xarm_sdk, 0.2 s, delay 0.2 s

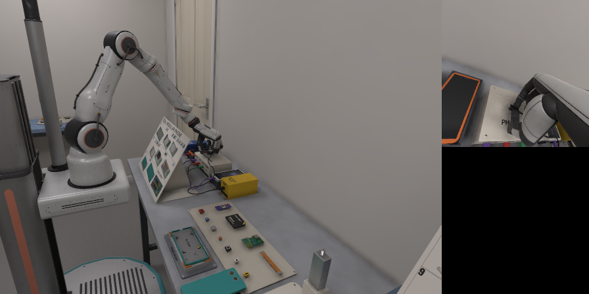R 632 161 77, 3 -2 -100, 93 -38 4, 0, tips 24 52 153, 26 80 155, 9 62 91, -14 59 80, -31 59 73. Base. Camera 96 -1029 590, 42 84 -33, 90 -44 4
arm.set_servo_cartesian([632.0, 161.2, 77.1, 177.8, 0.2, 67.8])
arm.set_gripper_position(0)
arm.move_thumb(24.3, 52.0, 153.2)
arm.move_index(25.9, 80.2, 155.4)
arm.move_middle(9.5, 62.0, 90.7)
arm.move_ring(-14.2, 58.7, 80.5)
arm.move_little(-30.8, 58.6, 72.6)
base.move(0.0, 0.0, 0.0)

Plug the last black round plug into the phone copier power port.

arm.set_servo_cartesian([632.4, 161.4, 97.4, 177.9, 0.2, 67.8])
arm.set_gripper_position(1)
arm.move_thumb(25.6, 61.6, 148.9)
arm.move_index(27.6, 70.7, 150.7)
arm.move_middle(9.5, 63.7, 89.1)
arm.move_ring(-14.5, 60.6, 79.5)
arm.move_little(-30.9, 59.7, 72.4)
